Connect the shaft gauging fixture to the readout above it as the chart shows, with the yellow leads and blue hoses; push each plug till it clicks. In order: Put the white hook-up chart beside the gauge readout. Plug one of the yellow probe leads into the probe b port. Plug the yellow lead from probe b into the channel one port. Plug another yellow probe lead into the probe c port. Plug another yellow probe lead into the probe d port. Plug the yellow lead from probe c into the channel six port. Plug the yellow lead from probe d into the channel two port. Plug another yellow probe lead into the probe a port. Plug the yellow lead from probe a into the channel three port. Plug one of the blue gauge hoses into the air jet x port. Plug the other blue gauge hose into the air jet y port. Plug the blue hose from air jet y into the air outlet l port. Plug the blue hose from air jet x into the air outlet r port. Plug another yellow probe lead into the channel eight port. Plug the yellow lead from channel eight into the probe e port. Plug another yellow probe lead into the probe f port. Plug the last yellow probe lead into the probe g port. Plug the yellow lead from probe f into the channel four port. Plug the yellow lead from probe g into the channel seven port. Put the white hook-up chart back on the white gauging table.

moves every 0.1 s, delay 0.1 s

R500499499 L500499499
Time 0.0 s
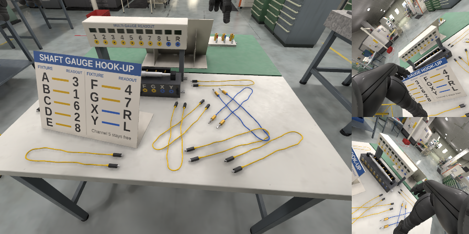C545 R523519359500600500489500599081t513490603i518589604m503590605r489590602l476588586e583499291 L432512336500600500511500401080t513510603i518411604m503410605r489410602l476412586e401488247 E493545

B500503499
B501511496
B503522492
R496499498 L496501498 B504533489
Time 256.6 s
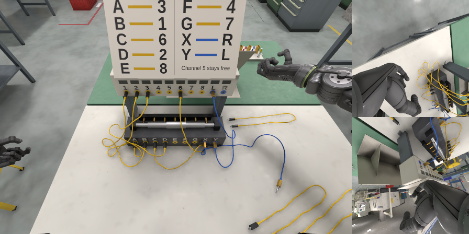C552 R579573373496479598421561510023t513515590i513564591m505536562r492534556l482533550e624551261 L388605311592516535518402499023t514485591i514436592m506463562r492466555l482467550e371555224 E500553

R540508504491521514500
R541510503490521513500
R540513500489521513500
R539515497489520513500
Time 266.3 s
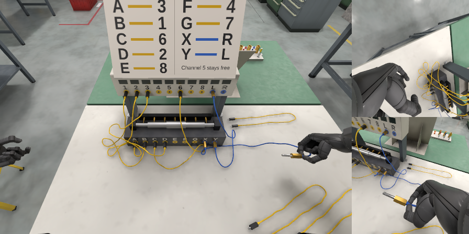C552 R590611303451580465512546588000t514531591i516544592m506537553r491536547l482535543e627543228 L388605311592516535518402499023t514485591i514436592m506463562r492466555l482467550e370555224 E500553

R484490514497526505500
R484491515497526506500
R484491515497526507500
R484490516497525507500
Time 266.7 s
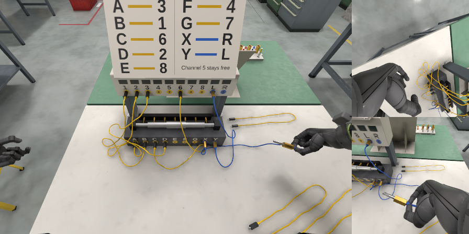C552 R585608308439576478533550580000t514531591i516544592m506537553r491536547l482535543e627543230 L388605311592516535518402499023t514485591i514436592m506463562r492466555l482467550e370555224 E500553

R485490516497525508500
R486490517496525508500
R486490517496525509500
R486491517496525509500
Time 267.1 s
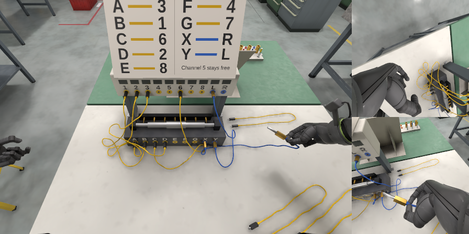C552 R580605314429570493549556567000t514531591i516544592m506537553r491536547l482535543e628544233 L388605311592516535518402499023t514485591i514436592m506463562r492466555l482467550e370555224 E500553

R486491517497525509500
R487491517497525509500
R487491517496524510500
R487492518496524510500
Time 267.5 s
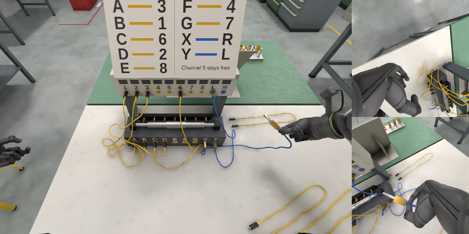C552 R575602321423562511559564550000t514531591i516544592m506537553r491536547l482535543e628545237 L388605311592516535518402499023t514485591i514436592m506463562r492466555l482467550e370555224 E500553

R488493518495524511500
R488495519495524511500
R488496519493523511500
R486498521493523512500
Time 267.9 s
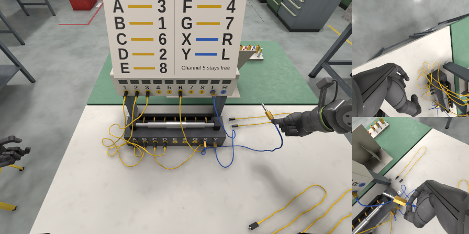C552 R571600327421554528561573530000t514531591i516544591m506537553r491536547l482535543e628547243 L388605311592516535518402499023t514485591i514436592m506463562r492466555l482467550e371555224 E500553

R484502523491522512500
R481507527490521512500e495511537
R473515532488517513500e490513547
R465523536487513513500
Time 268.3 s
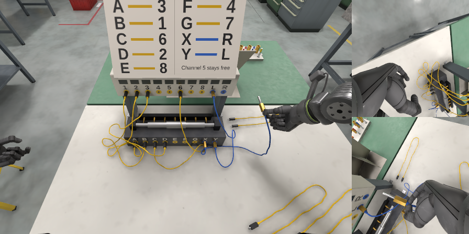C552 R566600336423548542555583508000t514531591i516544591m506537553r491536547l482535543e626551254 L388605311592516535518402499023t514485591i514436592m506463562r492466555l482467550e370554224 E500553

R458529536487508513500
R454532532489504512500
R455530525492501510500
R460527518494499509500
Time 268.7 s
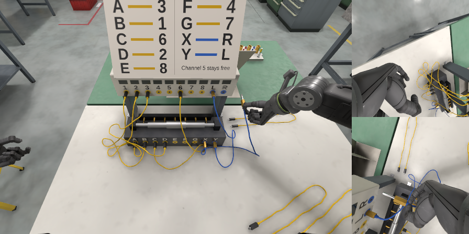C552 R553609347420542542543590492000t514531591i516544591m506537553r491536547l482535543e620557271 L388605311592516535518402500023t514485591i514436592m506463562r492466555l482467550e371554223 E500553

R473518510
hold
hold
Rt502511494i502491494
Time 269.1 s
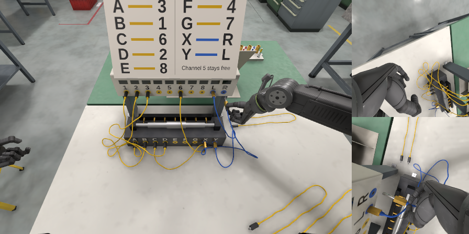C552 R544615351417539540537592488000t514531591i516544591m506537553r491536547l482535543e616561277 L388605311592516535518402499023t514485591i514436592m506463562r492466555l482467550e371555223 E500553

Rt501507497i501494497
hold
hold
Rt502508496
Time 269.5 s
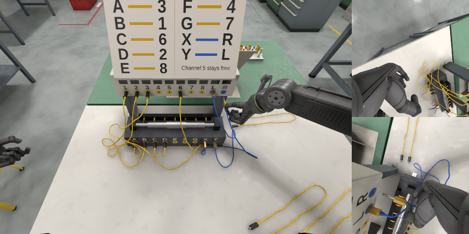C552 R544615351417539540537592489000t514530591i516544592m506537553r491536547l482535543e616561277 L388605311592516535518402499023t514485591i514436592m506463562r492466555l482467550e371555223 E500553

hold
hold
R501497502
R502494504
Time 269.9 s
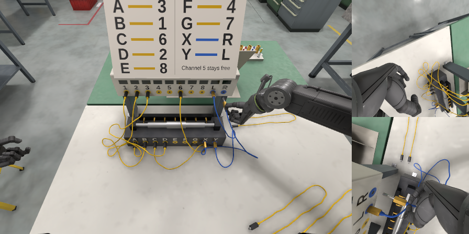C552 R544615351417539540537592489000t514530591i516544592m506537553r491536547l482535543e616561277 L388605311592516535518402499023t514485591i514436592m506463562r492466555l482467550e371555223 E500553

R503492506
R503492506
R503494504
R502496502
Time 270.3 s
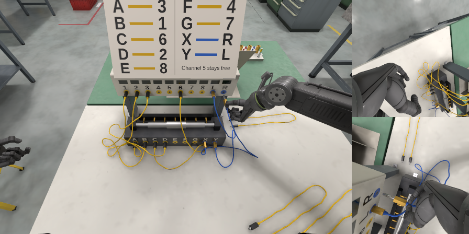C552 R545613353417539540537592489000t514530591i516544592m506537553r491536547l482535543e615561278 L388605311592516535518402499023t514485591i514436592m506463562r492466555l482467550e371555223 E500553

hold
hold
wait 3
R500500501
R499500503
